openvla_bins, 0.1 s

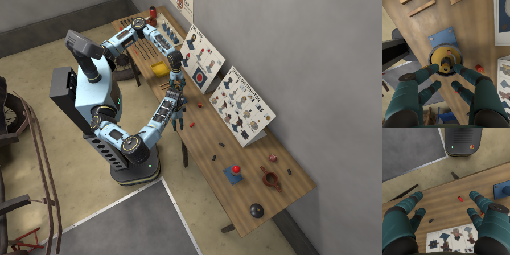R -79 -36 1161, 0 49 87, -19 -86 48, 84, tips 19 -50 131, 19 50 131, -19 50 131, -19 -50 131. L -88 -266 1365, 1 58 81, 99 -12 7, 24, tips 19 20 131, 19 -20 131, -19 -17 130, -19 18 130. Base. Camera 1219, 0 -49 -87

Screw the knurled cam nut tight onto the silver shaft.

128 128 128 128 128 128 193 128 128 128 128 128 128 128 128 128 128 128 128 130 126 129 129 106 88 56 128 128 128 128 128 128 128 128 128 128 128 128 128 128 128
